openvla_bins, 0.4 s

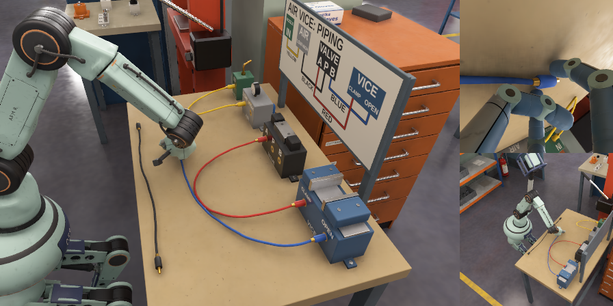R -167 -5 1093, -21 24 95, -25 -95 18, 36, tips 0 28 102, 22 12 146, -22 13 146. Base. Camera 711, 1 -76 -64

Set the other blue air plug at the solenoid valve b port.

128 128 128 128 128 128 14 128 128 128 114 120 123 142 120 123 128 128 128
